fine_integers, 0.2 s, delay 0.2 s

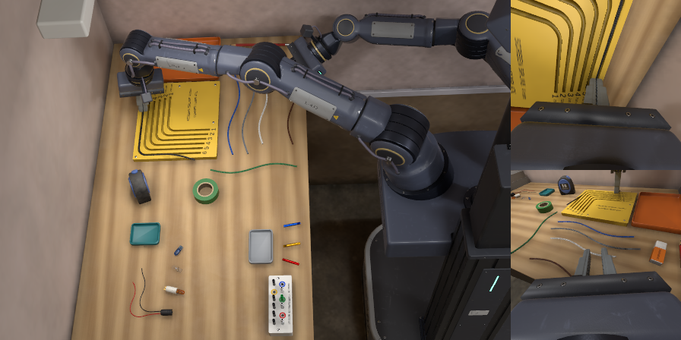R 317 483 893, -37 82 -44, 91 41 0, 20. L 269 835 876, -2 16 -99, -20 97 16, 1. Camera -838 413 2368, 52 7 -85, 1 -100 -8
31681,48333,89267,-11421,-17638,-7150,1972,26852,83504,87575,3132,-31123,-2458,88

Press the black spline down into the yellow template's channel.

31682,48338,89265,-11423,-17638,-7151,1972,26880,83490,87654,3103,-31115,-2467,1288
